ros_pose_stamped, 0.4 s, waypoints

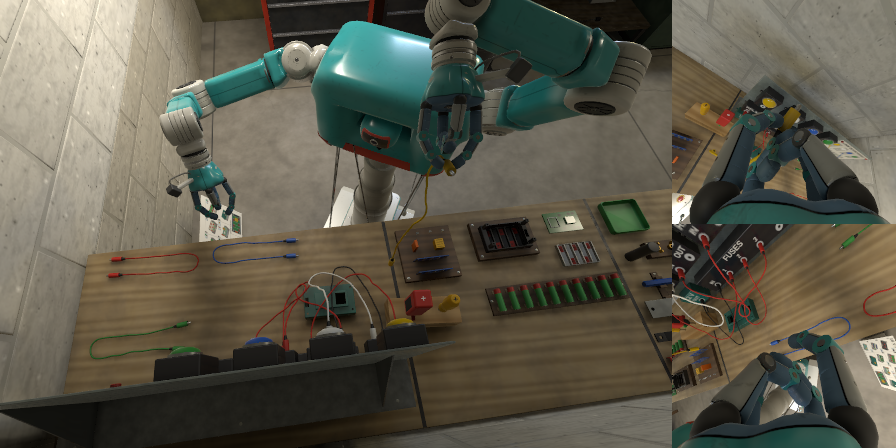R 517 -279 1107, 43 41 -80, -57 -56 -60, 0, tips 0 22 80, 15 0 123, 0 -7 98, -15 0 123. L 436 159 1451, 82 30 -49, 46 18 87, 0, tips 0 -22 80, 10 0 122, 0 8 98, -12 0 123. Base. Camera 765 112 1860, -39 -15 -91, -37 93 1
right_pose: {position: {x: 0.5173, y: -0.2785, z: 1.1069}, orientation: {x: -0.875, y: 0.369, z: -0.124, w: 0.289}}
right_gripper: {position: 0.0000}
right_thumb: {thumb_x: 0.0000, thumb_y: 0.0222, thumb_z: 0.0800}
right_index: {index_x: 0.0153, index_y: 0.0000, index_z: 0.1229}
right_middle: {middle_x: 0.0000, middle_y: -0.0074, middle_z: 0.0983}
right_ring: {ring_x: -0.0154, ring_y: 0.0000, ring_z: 0.1233}
left_pose: {position: {x: 0.4362, y: 0.1589, z: 1.4510}, orientation: {x: 0.490, y: 0.710, z: 0.413, w: 0.290}}
left_gripper: {position: 0.0000}
left_thumb: {thumb_x: 0.0000, thumb_y: -0.0221, thumb_z: 0.0799}
left_index: {index_x: 0.0099, index_y: 0.0000, index_z: 0.1223}
left_middle: {middle_x: 0.0000, middle_y: 0.0076, middle_z: 0.0980}
left_ring: {ring_x: -0.0118, ring_y: 0.0000, ring_z: 0.1230}
base: {forward: 0.0000, left: 0.0000, turn_left: 0.000}

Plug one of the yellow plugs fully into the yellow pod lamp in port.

right_pose: {position: {x: 0.5172, y: -0.2788, z: 1.1070}, orientation: {x: -0.874, y: 0.369, z: -0.122, w: 0.290}}
right_thumb: {thumb_x: 0.0000, thumb_y: 0.0236, thumb_z: 0.0854}
right_index: {index_x: 0.0152, index_y: 0.0000, index_z: 0.1230}
right_middle: {middle_x: 0.0000, middle_y: -0.0173, middle_z: 0.0874}
right_ring: {ring_x: -0.0153, ring_y: 0.0000, ring_z: 0.1233}
left_pose: {position: {x: 0.4621, y: 0.0783, z: 1.4340}, orientation: {x: 0.491, y: 0.709, z: 0.414, w: 0.291}}
left_thumb: {thumb_x: 0.0000, thumb_y: -0.0234, thumb_z: 0.0851}
left_index: {index_x: -0.0050, index_y: 0.0000, index_z: 0.1134}
left_middle: {middle_x: 0.0000, middle_y: 0.0168, middle_z: 0.0867}
left_ring: {ring_x: 0.0007, ring_y: 0.0000, ring_z: 0.1166}
base: {forward: 0.0002, left: 0.0000, turn_left: -0.001}
